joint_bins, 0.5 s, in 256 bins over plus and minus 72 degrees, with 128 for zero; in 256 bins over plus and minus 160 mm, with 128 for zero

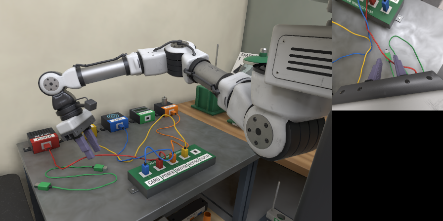R joints 16 103 -103 87 116 -101 27, 675 191 914, -33 -29 -90, -67 75 1, 32. Torso joints 631. Base. Camera 75 409 1286, 72 -59 -36, -62 -78 3

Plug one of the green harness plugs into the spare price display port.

129 125 127 131 124 130 126 74 128 128 128 128
